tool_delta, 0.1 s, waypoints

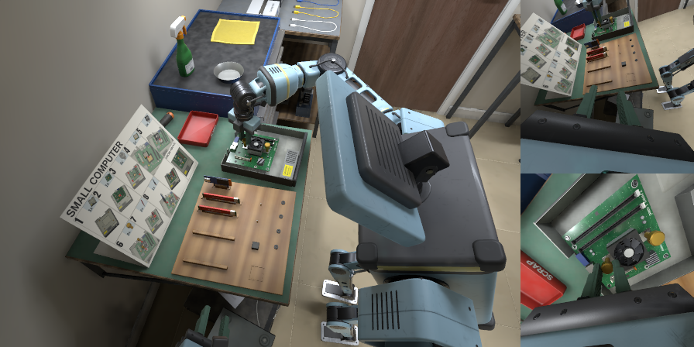R -54 834 764, -1 100 0, 80 1 -59, 21. L -90 664 114, 1 58 81, 82 46 -34, 36. Base. Camera 911, 0 81 59, 100 0 0

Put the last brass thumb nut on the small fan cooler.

R500500500500500498509 L500500500 B500500499
